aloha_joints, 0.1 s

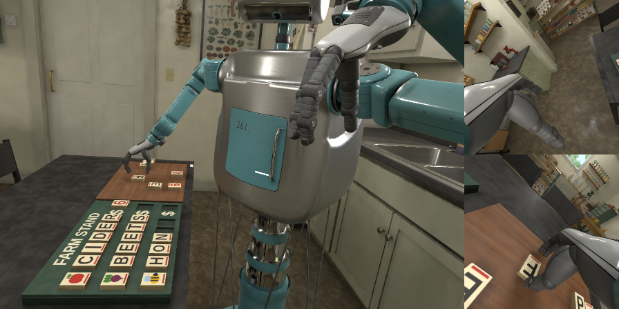R joints 88 124 -137 112 -2 -22 100, 165 -592 805, 0 0 -100, 78 -63 0, 60, tips 15 9 125, 21 84 125, 4 84 125. L joints 66 73 -17 131 82 -105 46, 387 339 1183, 0 0 -100, -100 0 0, 96, tips 15 12 123, 21 -106 124, 4 -106 125. Torso joints 322. Base. Camera 709 509 1234, -68 -69 -27, -73 68 9
[1.157, 1.272, -0.291, 2.282, 1.437, -1.840, 0.795, 1.00, 0.015, 0.012, 0.123, 0.021, -0.106, 0.124, 0.004, -0.106, 0.125, 1.532, 2.157, -2.385, 1.963, -0.042, -0.383, 1.737, 0.62, 0.015, 0.009, 0.125, 0.021, 0.084, 0.125, 0.004, 0.084, 0.125, 0.322, 0.000, 0.000, 0.000]

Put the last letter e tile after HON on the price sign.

[1.157, 1.273, -0.290, 2.283, 1.438, -1.840, 0.795, 1.00, 0.015, 0.012, 0.123, 0.021, -0.106, 0.124, 0.004, -0.106, 0.125, 1.476, 2.177, -2.331, 1.960, -0.025, -0.340, 1.723, 0.63, 0.015, 0.009, 0.125, 0.021, 0.084, 0.125, 0.004, 0.084, 0.125, 0.322, 0.000, 0.000, 0.000]
